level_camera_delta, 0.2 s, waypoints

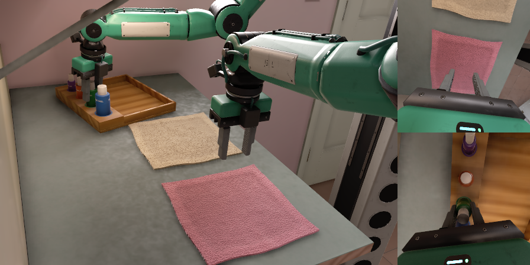R -283 455 1019, -11 99 7, 55 0 83, 33. L 103 398 658, 0 100 1, 91 0 40, 45. Base. Camera 523, 3 48 88, 100 -7 0

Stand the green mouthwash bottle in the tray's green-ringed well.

R500500500500500500494 L500500500 B500500500
